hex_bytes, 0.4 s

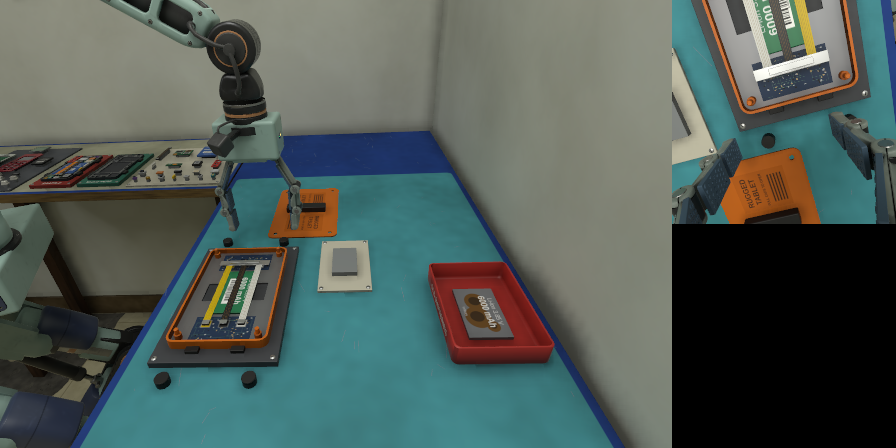R -143 335 581, 0 100 0, -100 0 3, 97. Base. Camera 400, -2 52 86, 100 4 0

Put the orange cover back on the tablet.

3CA660803800800800499800800800
